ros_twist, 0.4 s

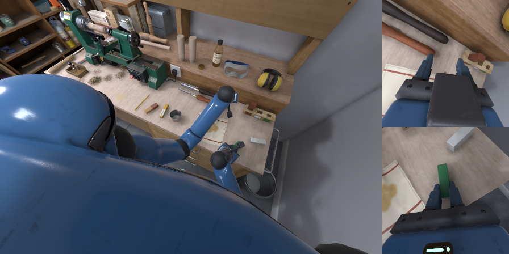R 406 -76 212, 65 -27 -71, -38 -92 0, 23. L 635 57 319, 63 -5 -78, 23 -94 25, 59. Base. Camera 88 30 902, 43 22 -88, 46 -89 0

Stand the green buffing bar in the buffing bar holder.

right_twist: {linear: {x: 0.011, y: -0.024, z: 0.099}, angular: {x: 0.15, y: -0.04, z: -0.14}}
right_gripper: {position: 0.000}
left_twist: {linear: {x: -0.033, y: -0.046, z: -0.018}, angular: {x: -0.33, y: 0.28, z: 0.31}}
left_gripper: {position: 0.059}
cmd_vel: {linear: {x: 0.000, y: 0.000}, angular: {z: 0.000}}
